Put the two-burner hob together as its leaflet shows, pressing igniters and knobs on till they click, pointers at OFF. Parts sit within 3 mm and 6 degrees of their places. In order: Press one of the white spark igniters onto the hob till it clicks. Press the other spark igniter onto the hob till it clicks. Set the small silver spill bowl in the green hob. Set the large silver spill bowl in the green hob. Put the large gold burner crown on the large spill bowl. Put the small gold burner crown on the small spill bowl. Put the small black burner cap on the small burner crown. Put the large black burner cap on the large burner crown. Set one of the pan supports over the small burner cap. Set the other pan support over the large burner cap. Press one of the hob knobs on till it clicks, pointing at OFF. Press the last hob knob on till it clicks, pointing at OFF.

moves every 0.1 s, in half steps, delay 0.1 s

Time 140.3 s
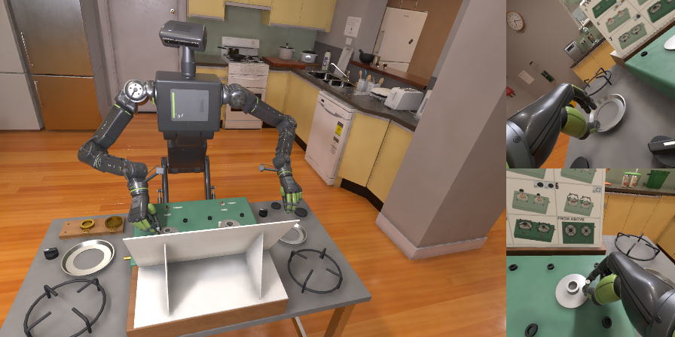C530 R437676436550586492488498401000t516536623i516555625m507545563r490543556l478542551e353647508 L559677484511591459477542588022t515471625i523435626m506435625r490460566l479461560e562628598

R501494502
R500488500
hold
R498492501
hold
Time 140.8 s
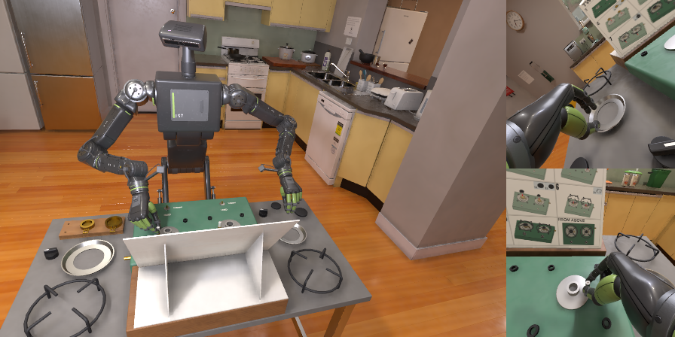C530 R437675435549587493488499401000t515536624i516555625m507545563r490543556l478542551e354647507 L559678484511591459477542588022t515471625i523435626m506435625r490460566l479461560e562628598

hold
hold
R498500501
R498504501
R497510503
R497512505
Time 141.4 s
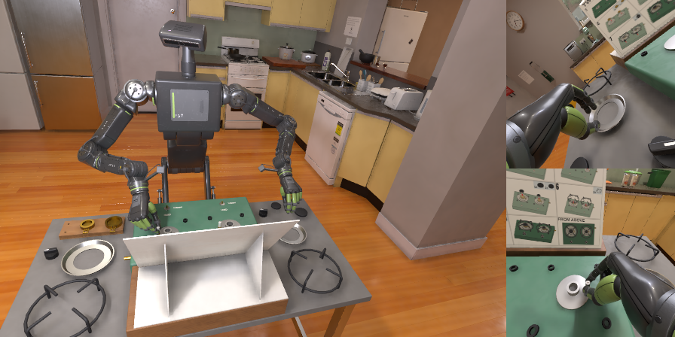C530 R437675435549587493488499401000t515536624i516555625m507545563r490543556l478542551e354647507 L559678484511591459477542588022t515471625i523435626m506435625r490460566l479461560e562628598

R497514505
R495518507
R495524507
R495528507
hold
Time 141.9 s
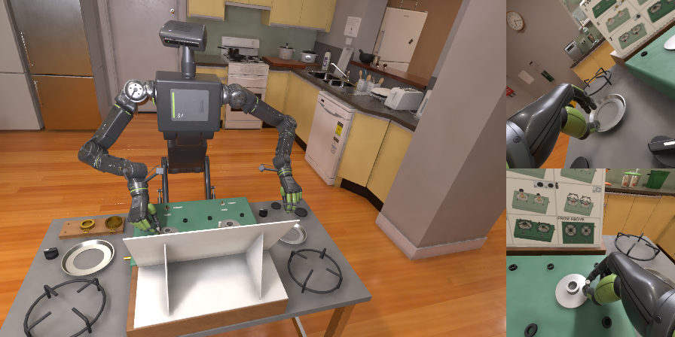C530 R437676435550586492488498401000t516536623i516555625m507545563r490543556l478542551e353648508 L559677484511591459477542588022t515471625i523435626m506435625r490460566l479461560e562628598

R496524508t499514495i503482493
hold
hold
hold
hold
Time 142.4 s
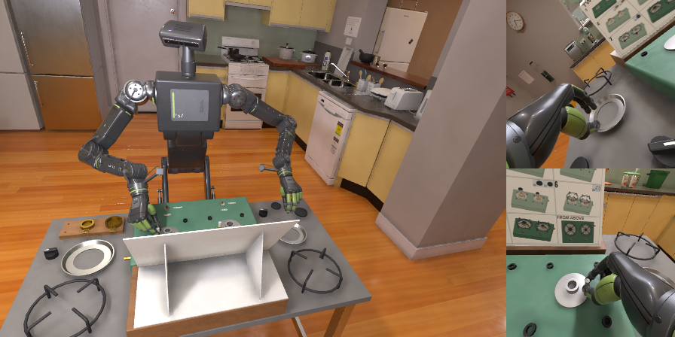C530 R437677436550586492488498401000t517537623i518556626m507545563r490543556l478542551e353648509 L559677484511591459477542587022t515471625i523435626m506435625r490460566l479461560e562628598

hold
hold
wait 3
R498510504e499494496
R500502503
R501494502
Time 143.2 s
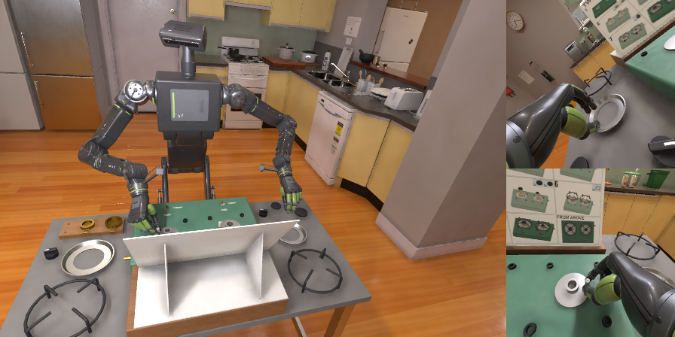C530 R437677436550586492488498401000t517537623i518556626m507545563r490543556l478542551e353647508 L559677484511591459477542588022t515471625i523435626m506435625r490460566l479461560e562628598

R503488500
Ri502481491
hold
hold
R498492501
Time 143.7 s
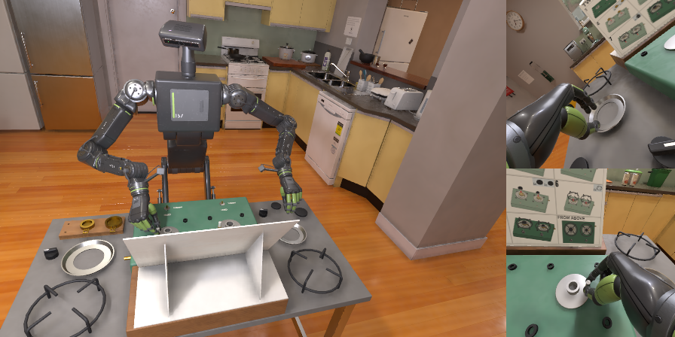C530 R437676435549587493488499401000t514536623i516555625m507545563r490543556l478542551e354647507 L559678484511591459477542588022t515471625i523435626m506435625r490460566l479461560e562628598

hold
Rt503515495
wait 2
Rt502508498i502491497
Rt500501500i500501500
Rt500498500i499502500
Rt500496500i499504500
Rt501494500i499508500m500500502r500499502l500499501
Rt501495500m500500504r501497503l501498505
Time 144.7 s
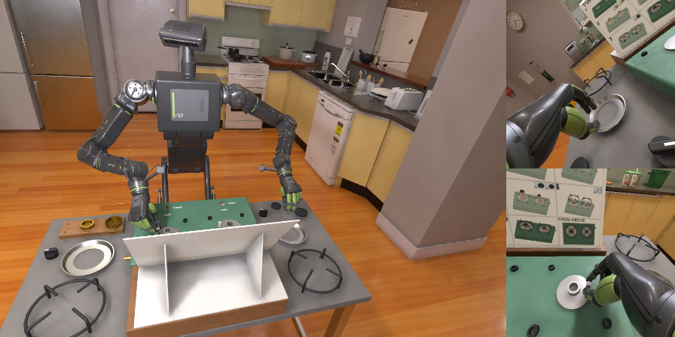C530 R437675435550587493488499401005t513532624i516558625m507545563r490543556l478542551e354646507 L559677484511591459477542588022t515471625i523435626m506435625r490460566l479461560e562628598

Rt501498500m500499504r500498506l500499503
Rt501500500m499499507r500499504l501499505
Rm499500504l501499504
Rm500501504r500500502
Rm500500502r500500502l500500502
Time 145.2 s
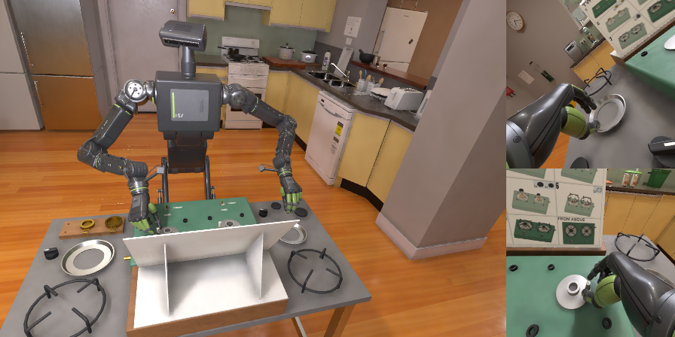C530 R437675435549587493488499401011t514529624i515565626m506544571r490540563l479539558e354646507 L559678484511591459477542588022t515471625i523435626m506435625r490460566l479461560e562628598

Rm500500502r500500502
Rm500500502r500500502l500500501
Rm500500502r500500502
hold
R496488501 L494500500500496500500
R491472502 L490506498500488500500
R483458504497500503500t501490501i500509500 L485512494500478500500
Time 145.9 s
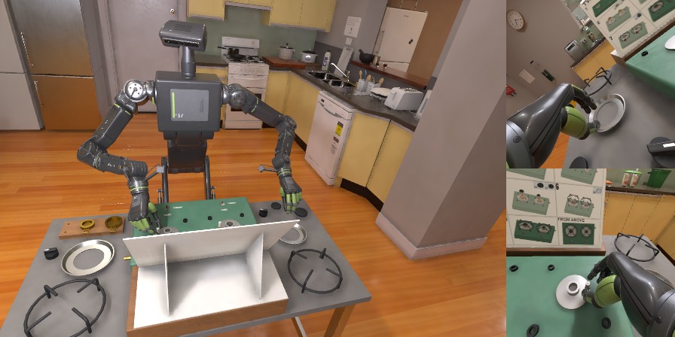C530 R437674435549587493488499401010t514529624i515565626m506544574r490540566l478539559e354646507 L558678484512591459475542587022t515471625i523435626m506435625r490460566l479461560e561629598

R468452506494502508500 L481516490500470500500
R454450507490502513500t500492500 L477518488499466498500
R442452509487502519500 L476520487499466498500
R444458508487502519500 L477520488500466500500
R458470506492502515500 L477518488500466500500
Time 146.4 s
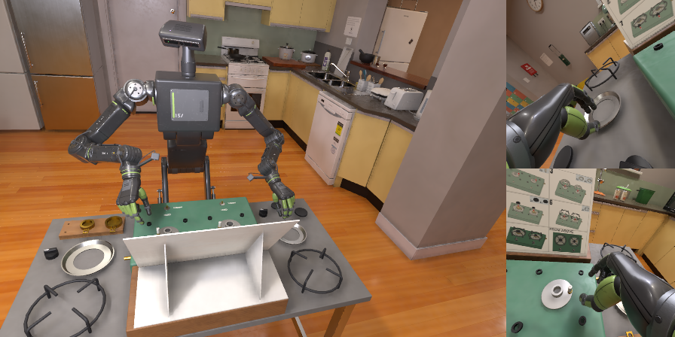C530 R426662437539591485487489401025t515519624i515574626m506544574r490540566l478539559e347641506 L554684481523591464451542576022t515471625i523435626m506435625r490460566l479461560e548648593

R477482504496502508500 L481516490500470500500e446546461
R491492502 L486512493502478499500e463530468
L492508496502486499500e476518481
hold
L498498501
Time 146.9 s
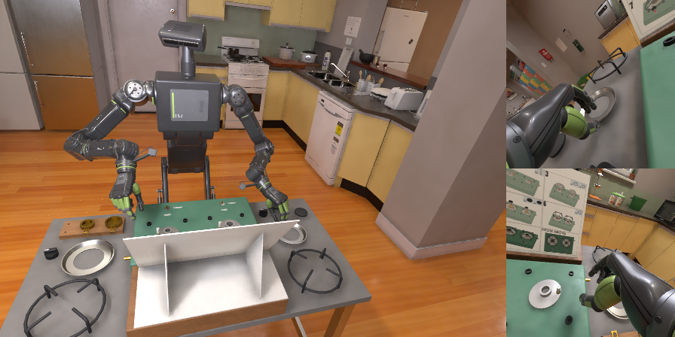C530 R421659437534592482486486402025t515519624i515574626m506544574r490540566l478539559e343638507 L550687479530591470436542564022t515471625i523435626m506435625r490460566l479461560e536659585

hold
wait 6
L500496503
hold
R501496502 L500496503
hold
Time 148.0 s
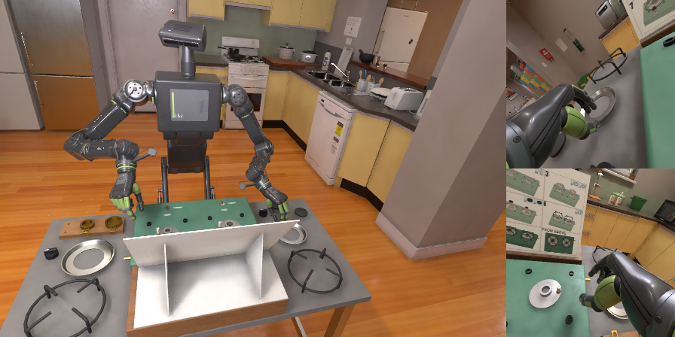C530 R421659437534592482486486402025t515519624i515574626m506544574r490540566l478539559e343638507 L550687479530591470436542564022t515471625i523435626m506435625r490460566l479461560e536659584

R500498503
hold
Rt500497501i500505501m500499504
Rt500487501i502514501m499502520
Rt500477500i505524500m498523541
Rt500474498i508525498m500555544
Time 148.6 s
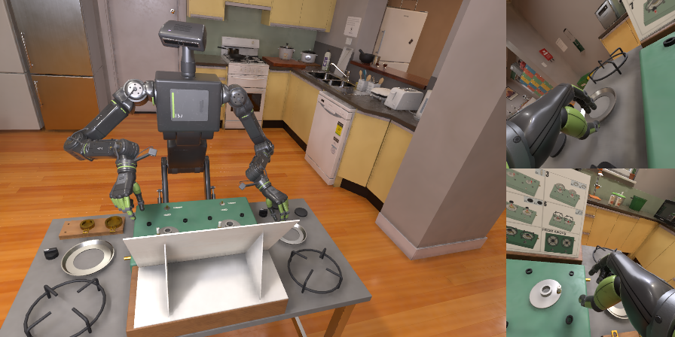C530 R421659437534592482486486402032t515514625i516581627m506543582r490540566l478539559e343638507 L550687479530591470436542564022t515471625i523435626m506435625r490460566l479461560e536659585

Rt500481497m501553526
Rt500491498m502538507
hold
Ri500501500
Rm500502500
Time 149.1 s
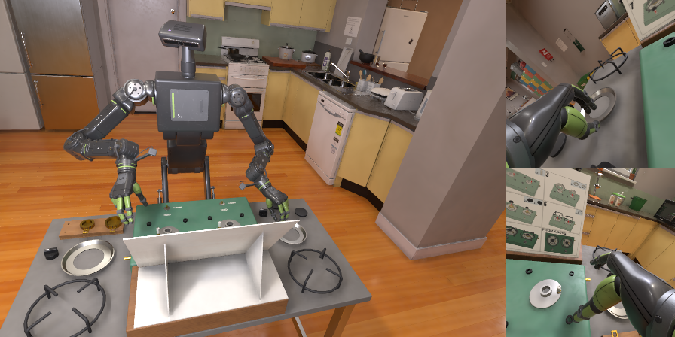C530 R421659437534592482486486402096t515488623i524605624m506604626r490540566l478539559e343638507 L550687479530591470436542564022t515471625i523435626m506435625r490460566l479461560e536659585

R494502502497500503500t500510502i500488501m500489500
R483512501495500507500t500512502i500487501
R467524504493502511500t500514501i500488500m500489500
R450536506490504516500t500510500i500490500m500489500e467490526
R437544506487504519500t500509500i500489500m500489500
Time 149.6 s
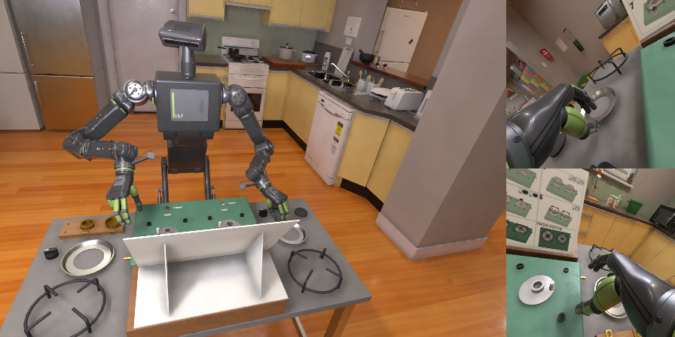C530 R416663437528593478486481403075t515502625i523591626m506593626r490540566l478539559e341638509 L550687479530591470436542564022t515471625i523435626m506435625r490460566l479461560e536659585

R430550504486502520500t500509500i500489500m500488500
R429552505485504523500t500509500i500489500m500488500
R427552507484504524500t500508500i500488500m500488500
R431552506485504523500t500509500i500487500m500487500 L501500502501498502500
R441554505487504522500t500510500i500494500m500494500 L503506500505498506500
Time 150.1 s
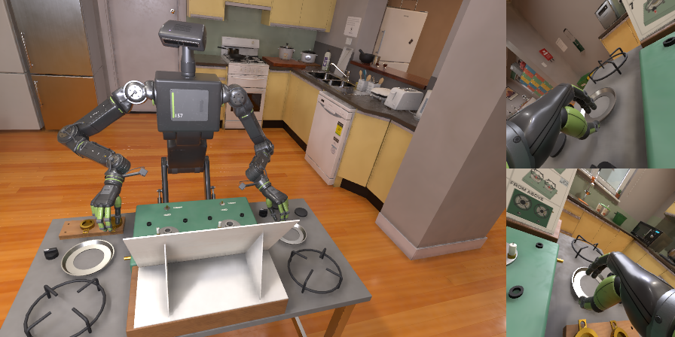C530 R396677438508593465489465407042t515515625i523572626m506573626r490540566l478539559e331636519 L550687479530591471436542564022t515471625i523435626m506435625r490460566l479461560e536659584

R454548505489502517500t500511499i500496499m500494499 L504510499509500511500
R469534503492502512500t500503499i500496499m500496499e495502512 L506514498513500515500
R481520503495502507500t500503500i500499500m500498500 L507520499514500517500
Rt500504499i500499500m500499499 L506520498514500514500
R498500501t501511497i500496499m500496498r500501498l501500498 L506520498513500512500
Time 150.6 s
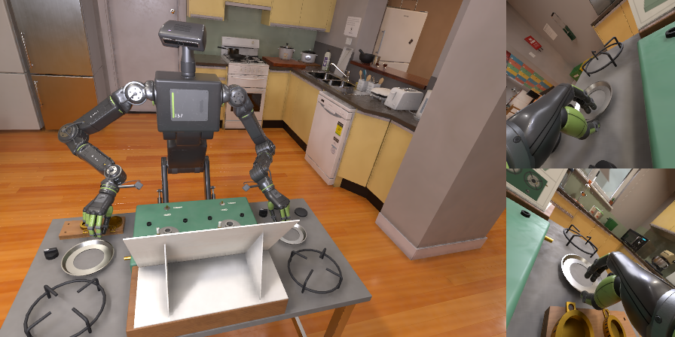C530 R386687438497590458492457410025t515525624i523565625m506565625r490540566l478539559e328636524 L551692479519596481432527568022t515471625i523435626m506435625r490460566l479461560e537658581

Rt500502500i500499500m500499500r500501500l501500500 L503516497509500511500
Rt500505499i500497499m500497499r500500499l500500499 L501518502506500508500
R503498500t500496502i500503501m500503502r500500501l500500501 L501518502t500496501i500505500m500505500
Rt500497501m500502501 L504516502503500500500t501497501
Rr500500501 L504516502t501497501i500506500m500505500
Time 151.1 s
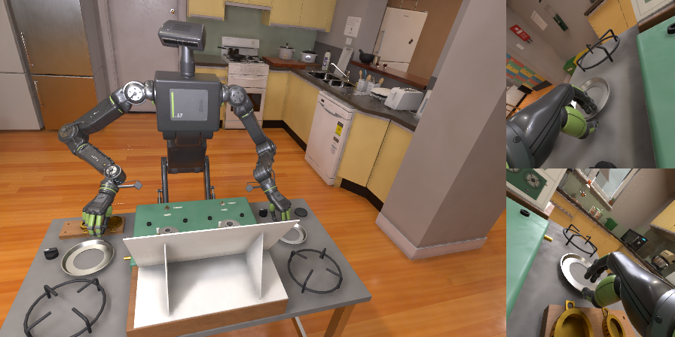C530 R386687438497590457492457410018t515530624i524563625m506564625r490540565l479539559e328636525 L551693478512598486430518569016t514468624i524437626m506438626r490460566l479461560e538657578

Rm500501500 Lt501495500i500506500m500505500
Lt501495500i500506500m500505500
Lt501495500i500506500m500506500
Lt500496500i500501499m500506499
Lt501496498i499505498m500503498
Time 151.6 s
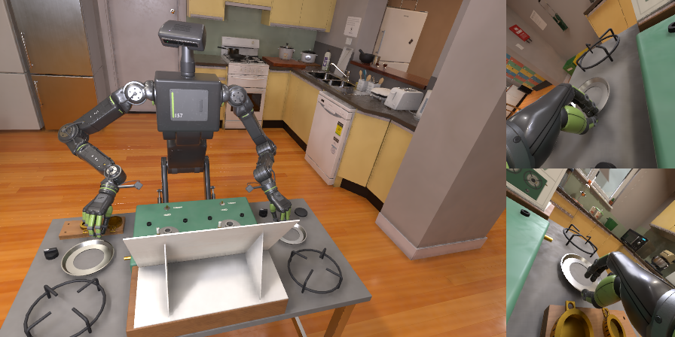C530 R386687438497590457492457410022t515528624i524565626m506566625r490540566l479540559e328636525 L551693478512598487430518569002t515462625i524445626m506445626r490460566l479461560e538657577

Lt502480491i497512495m499509494r500500498l500500498
Lt505467482i496518492m499515490r500500497
Lt506462478i496520490m499518489r500500497l501500497
Li496518491r500500497
Lr500500497l501499498
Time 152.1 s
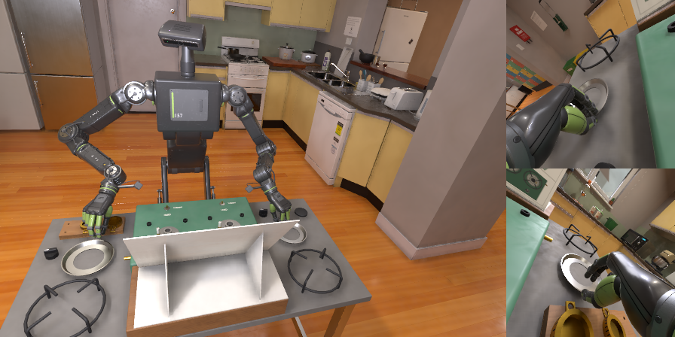C530 R386687438497590457492457410022t515528624i524565626m506566625r490540566l479539559e328636525 L551693478513598486430519569000t515461624i522447625m504446624r490460563l479461557e538657578

Lm500517490r500500497l501499498
hold
Lm499516491r500500497l500500498
hold
Lt504463478r500499497l500500498
R503500497
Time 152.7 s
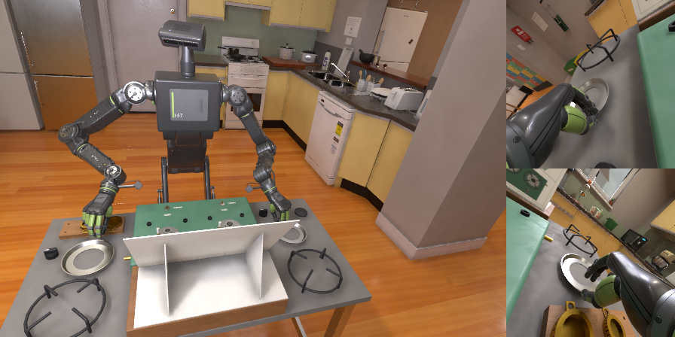C530 R386687438497590457492457410022t515528624i524565626m506566625r490540566l479539559e328636524 L551693478513598486430519569000t516460624i523447625m507447624r490460558l479460553e538657578

hold
Lr499499499l500499499
R503498500
hold
L500512503499500498500r500498499
L498510504494500492500
L497508505486500486500
